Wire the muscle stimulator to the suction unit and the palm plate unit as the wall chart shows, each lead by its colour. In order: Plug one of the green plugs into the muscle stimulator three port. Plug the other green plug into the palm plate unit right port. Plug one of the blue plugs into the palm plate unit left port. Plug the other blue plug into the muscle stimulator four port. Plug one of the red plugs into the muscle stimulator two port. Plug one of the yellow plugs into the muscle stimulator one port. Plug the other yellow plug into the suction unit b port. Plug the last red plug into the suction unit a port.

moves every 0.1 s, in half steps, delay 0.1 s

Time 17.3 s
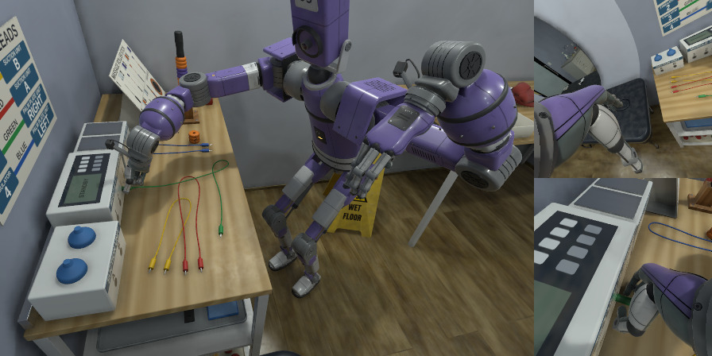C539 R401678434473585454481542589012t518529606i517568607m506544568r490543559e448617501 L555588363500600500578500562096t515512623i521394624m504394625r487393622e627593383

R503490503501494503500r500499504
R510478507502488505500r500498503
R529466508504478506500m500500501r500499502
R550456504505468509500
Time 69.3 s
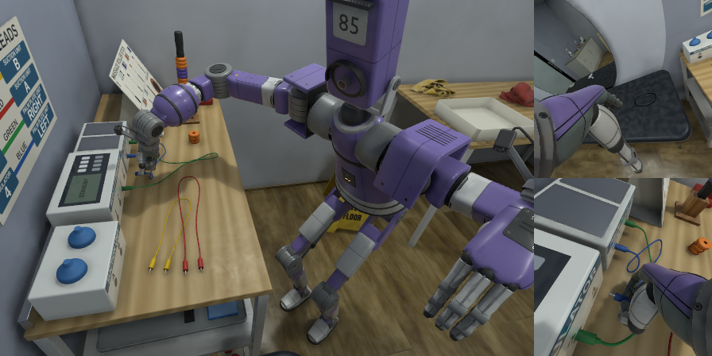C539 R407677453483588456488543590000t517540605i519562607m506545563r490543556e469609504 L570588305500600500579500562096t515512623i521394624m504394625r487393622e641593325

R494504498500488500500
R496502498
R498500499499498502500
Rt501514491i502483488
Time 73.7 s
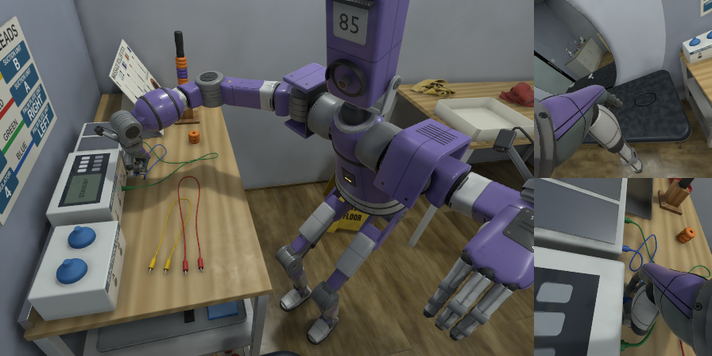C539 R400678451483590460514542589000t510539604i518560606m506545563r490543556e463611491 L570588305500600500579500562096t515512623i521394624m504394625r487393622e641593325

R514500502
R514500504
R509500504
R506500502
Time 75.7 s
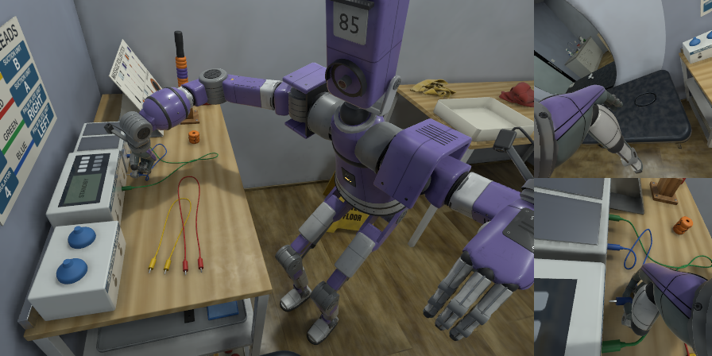C539 R402678451473587460518546587000t509539604i519560606m506545563r490543556e466611496 L570588305500600500579500562096t515512623i521394624m504394625r487393622e641593325

R492500499
R493500497
R493500497
R493500497
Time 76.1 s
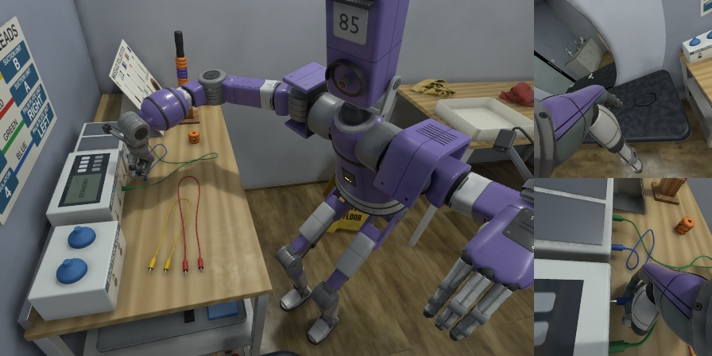C539 R400678451473587460518546587000t509539604i519560606m506545563r490543556e465611495 L570588305500600500579500562096t515512623i521394624m504394625r487393622e641593325

R492500499
R490498498
R491498496t506512495i503483487
hold
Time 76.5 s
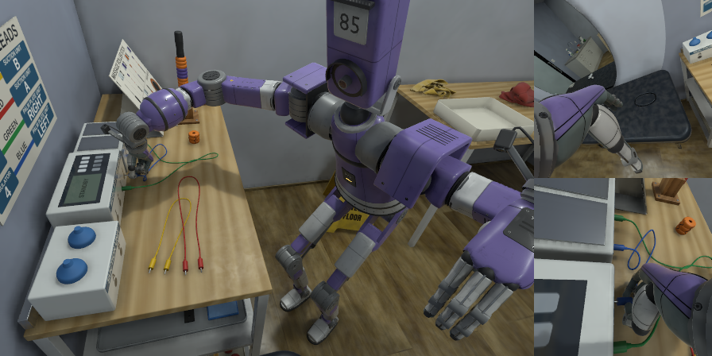C539 R400678451473588460518545587000t508540604i519560606m506545563r490543556e465611494 L570588305500600500579500562096t515512623i521394624m504394625r487393622e641593325

R493498497
hold
hold
hold
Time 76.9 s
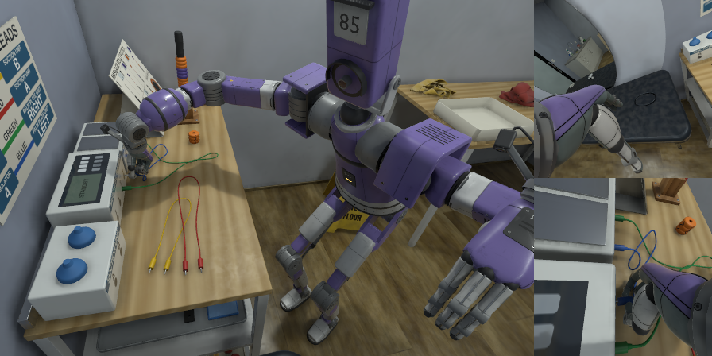C539 R399678451473588460518545587000t508541603i521560606m506545563r490543556e465611494 L570588305500600500579500562096t515512623i521394624m504394625r487393622e641593325

R497496497
R503496497
R509498500
R514500502
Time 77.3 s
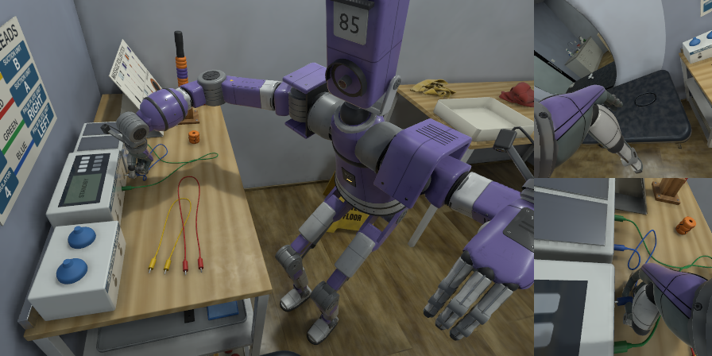C539 R400678451472587460518546587000t508541603i521559606m506545563r490543556e465611494 L570588305500600500579500562096t515512623i521394624m504394625r487393622e641593325

R514500504
R509500504t508511496i501485488
hold
R502500501
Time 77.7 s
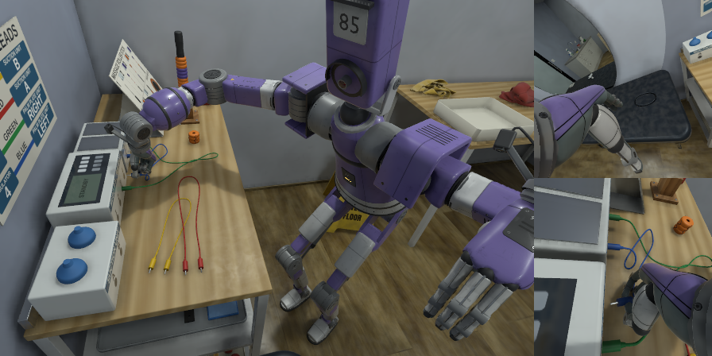C539 R402678451472587460518546587000t508541603i521559606m506545563r490543556e466611496 L570588305500600500579500562096t515512623i521394624m504394625r487393622e641593325

hold
hold
hold
R500500500502506490500
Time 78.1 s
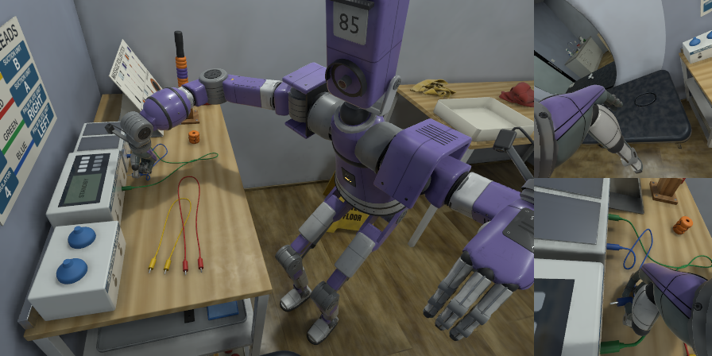C539 R402678452473587460518546587000t508540604i520559606m506545563r490543556e466611497 L570588305500600500579500562096t515512623i521394624m504394625r487393622e641593325

R498500499506512481500
R497500497506514476500
R494500498505514478500
R494500498504510486500
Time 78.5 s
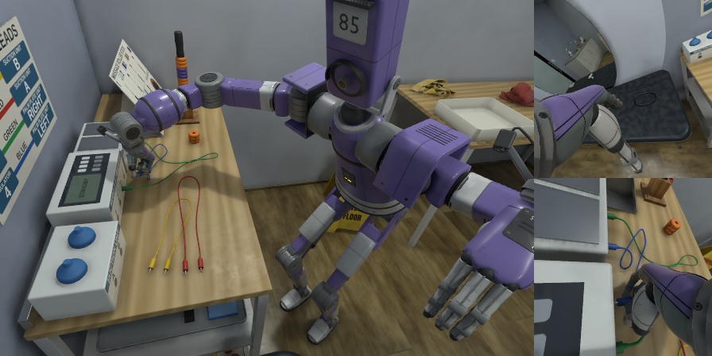C539 R402678452482592465531539587000t508540604i520559606m506545563r490543556e463611490 L570588305500600500579500562096t515512623i521394624m504394625r487393622e641593325

R493500497
R492500499
R492498499
R492500499
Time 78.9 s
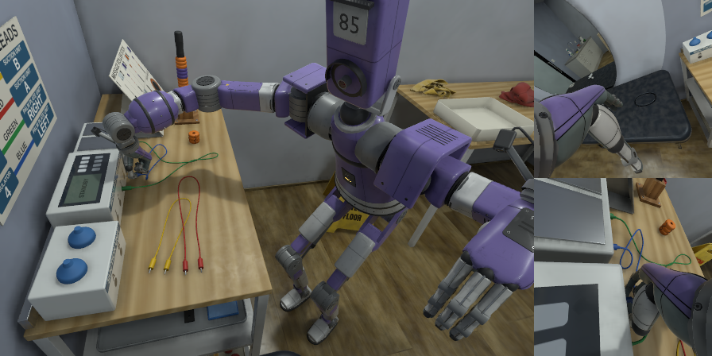C539 R401678451484593467535537586000t508540604i520559606m506545563r490543556e462612485 L570588305500600500579500562096t515512623i521394624m504394625r487393622e641593325

R492500499
R493500497
R494500498t509511496i502484487
R494500499
